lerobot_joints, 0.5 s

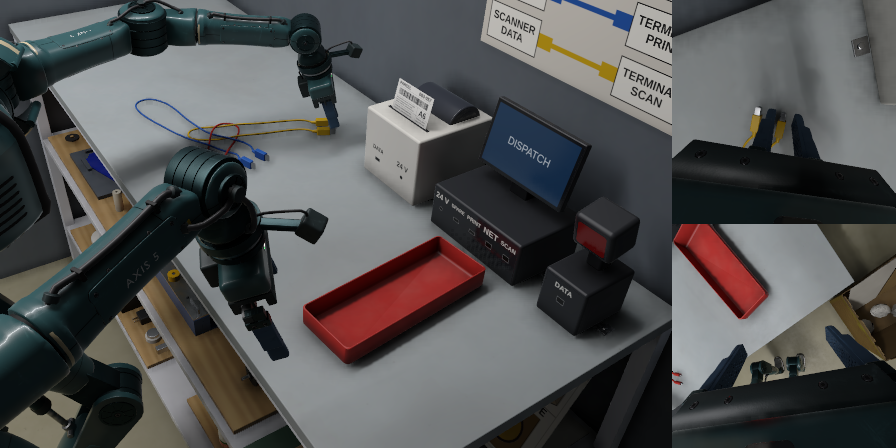R joints 121 65 -102 111 102 -83 48, 454 -272 191, 29 14 -95, -1 -99 -15, 110. L joints 92 43 -98 49 87 -69 2, 655 434 43, 31 11 -95, -8 -99 -14, 24. Torso joints 336. Base. Camera 409 -850 754, 16 78 -61, 98 -18 3
{"right_j1.pos": 121.4, "right_j2.pos": 65.0, "right_j3.pos": -101.8, "right_j4.pos": 111.1, "right_j5.pos": 102.1, "right_j6.pos": -83.4, "right_j7.pos": 48.0, "right_grip.pos": 100, "left_j1.pos": 92.2, "left_j2.pos": 42.6, "left_j3.pos": -98.0, "left_j4.pos": 49.1, "left_j5.pos": 86.9, "left_j6.pos": -69.2, "left_j7.pos": 2.0, "left_grip.pos": 22, "t1.pos": 336.4, "forward.pos": 0.0, "left.pos": 0.0, "turn_left.pos": 0.0}

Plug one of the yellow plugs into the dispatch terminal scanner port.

{"right_j1.pos": 121.4, "right_j2.pos": 64.9, "right_j3.pos": -101.8, "right_j4.pos": 111.1, "right_j5.pos": 102.1, "right_j6.pos": -83.3, "right_j7.pos": 47.9, "right_grip.pos": 100, "left_j1.pos": 88.6, "left_j2.pos": 39.7, "left_j3.pos": -97.0, "left_j4.pos": 43.3, "left_j5.pos": 87.2, "left_j6.pos": -66.1, "left_j7.pos": -0.6, "left_grip.pos": 22, "t1.pos": 336.4, "forward.pos": -0.3, "left.pos": 0.1, "turn_left.pos": 0.0}
